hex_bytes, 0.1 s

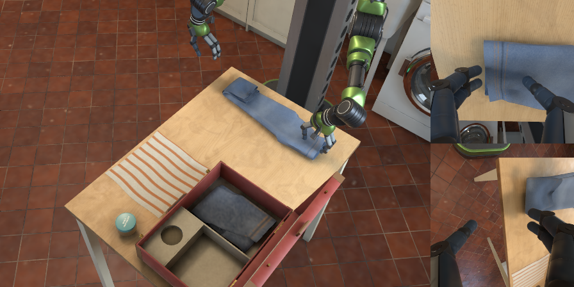R 23 1216 1407, 32 91 -26, 71 -41 -57, 79, tips 0 -49 145, 12 48 147, -12 48 146. L 420 1285 1025, -3 100 3, -78 -4 63, 63, tips 0 41 145, 12 -39 146, -12 -39 146. Base. Camera 1323, 4 79 62, 100 -5 0

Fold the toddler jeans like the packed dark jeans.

8008008008008008005EA8008008008008008008008008007FF8048237ED7FD8057EC800800800800800800800800800800800800
